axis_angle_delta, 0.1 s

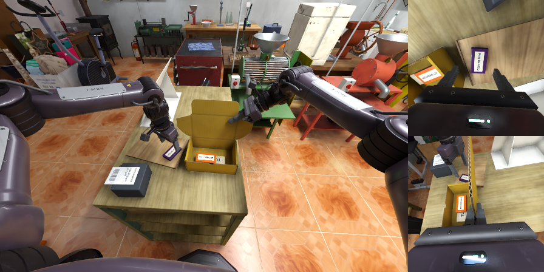R 636 -32 199, -7 76 -64, 100 5 -5, 3. L 546 235 97, 9 -4 -99, 44 90 0, 82. Base. Head 9 46. Camera 136 13 606, 69 10 -72, 15 -99 0

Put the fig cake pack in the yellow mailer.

right position: 0.0 0.1 -0.1; rotation: -0.91 0.38 0.17 0.2; gripper: 0.0
left position: 1.1 0.6 -1.2; rotation: -0.10 -0.02 1.00 1.9
base: 0.0 0.0 0.0
